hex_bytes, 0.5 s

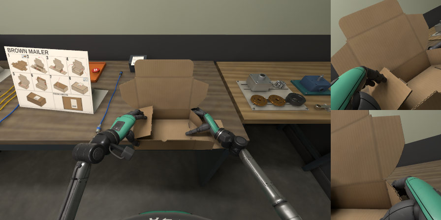R 114 527 406, -84 46 28, 8 -40 91, 96, tips 31 -11 122, 21 96 126, 4 106 125, -13 107 122, -28 104 102. L -99 467 321, 34 87 35, -19 43 -88, 96, tips 16 11 122, 21 -99 126, 4 -107 126, -12 -107 122, -28 -103 103. Base. Head 0 46. Camera 552, 0 74 68, 100 0 0

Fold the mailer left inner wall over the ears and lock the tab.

80080080080080080002C8017F27FE7FD81A7FB8008008008008008008008008007BF7D78986007DF9591E18008008007F77DF7F8800800800800800800800800800800800800800800
